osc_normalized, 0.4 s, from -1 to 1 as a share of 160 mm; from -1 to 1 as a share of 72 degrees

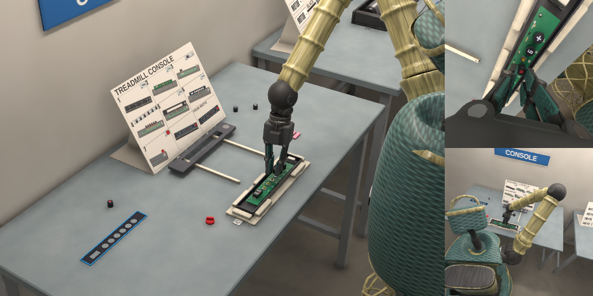R 500 -125 78, 0 21 -98, -100 1 0, 16. Base. Camera 136 1309 1171, 29 -77 -57, -94 -35 0

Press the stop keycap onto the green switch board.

[-0.001, -0.040, -0.026, 0.000, 0.000, 0.000, 1.00, 0.000, 0.000, 0.000]
